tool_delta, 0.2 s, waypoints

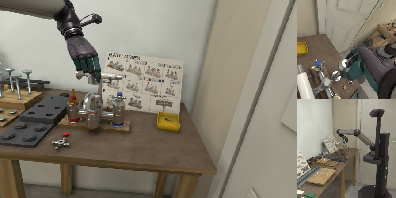R -162 173 591, 23 97 12, 58 -4 -82, 28, tips 15 16 124, 16 74 125, 6 45 63, -10 42 56, -22 41 51. Base. Camera 407, 4 36 93, 99 -12 0

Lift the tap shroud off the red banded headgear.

R532556565499501501485t501516498i501484497m500500500r500501499l500501499 B500500500
